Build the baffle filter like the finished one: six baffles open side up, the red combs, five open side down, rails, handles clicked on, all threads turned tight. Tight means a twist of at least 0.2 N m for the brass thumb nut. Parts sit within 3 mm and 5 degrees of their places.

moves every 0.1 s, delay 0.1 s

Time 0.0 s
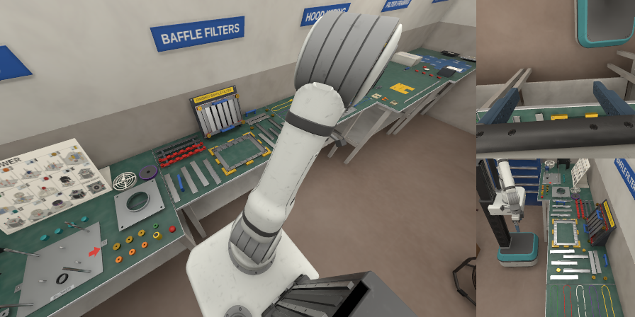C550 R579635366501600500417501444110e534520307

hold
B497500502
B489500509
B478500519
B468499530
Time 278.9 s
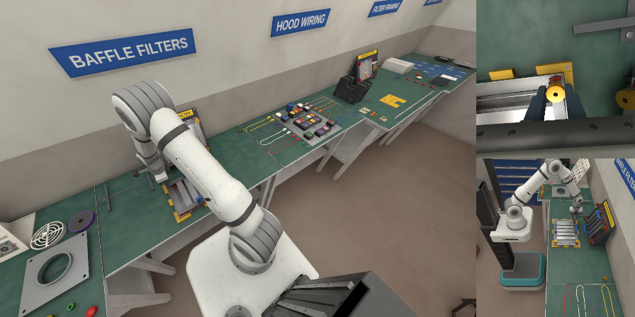C550 R408682358500600501457500590026e451548324

R500500500501550500500
R500500500501541500500
R500500500500524500500
hold
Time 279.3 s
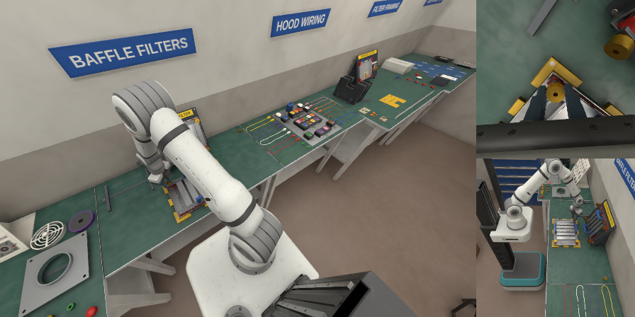C550 R408682358500600501527499596026e451548324

R500500500500501500500
hold
R500500500500496500510
R500500500500477500507
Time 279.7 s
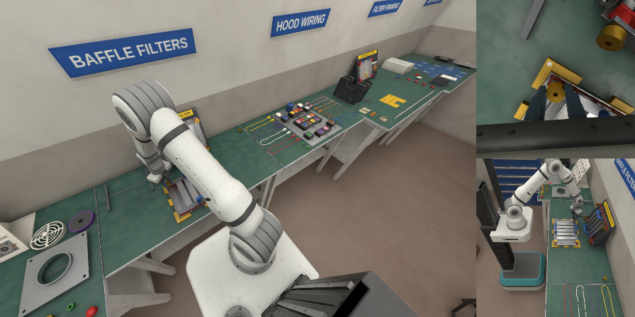C550 R407682358500600500535499594026e451548324

R500500500500456500500
R500500500500445500500
R500500500500443500500
R500500500500442500500
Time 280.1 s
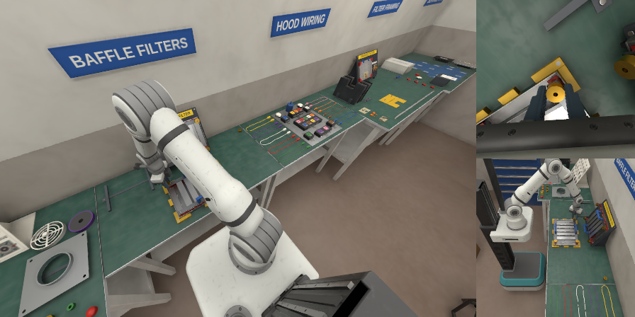C550 R407682358500600501483499598026e451548324

R500500499499442500500
R501499499499442500500
R501499500500443500500
R500500500500443500500
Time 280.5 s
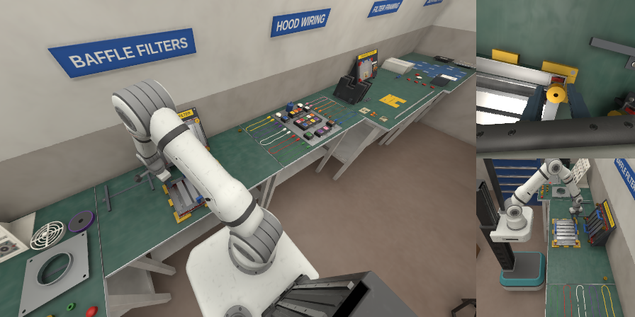C550 R408682357500600500415500552033e451548324

R500500500500443500500
R500500500499442500500
R500500500499442500500
R500500500500443500500
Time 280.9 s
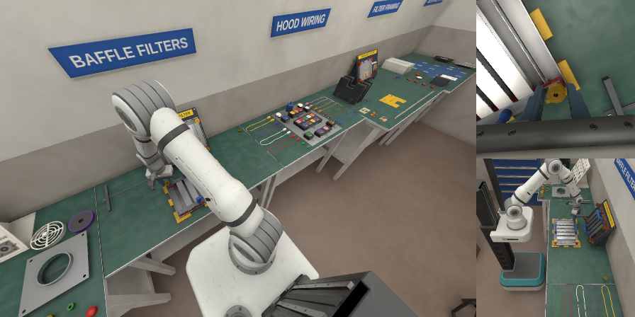C550 R408682357500600501404500472033e451548324

R500500500500443500500
R500499500500443500500
R500499500500443500500
R500500500500442500500
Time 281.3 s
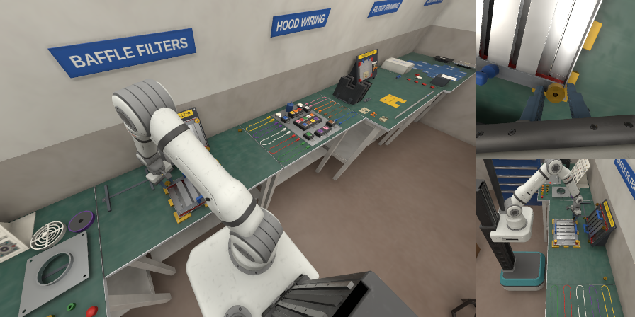C550 R408682358500600501456501410033e451548324

R500500500500442500500
R500500500500443500500
R500500500500443500500
R500500500500442500500
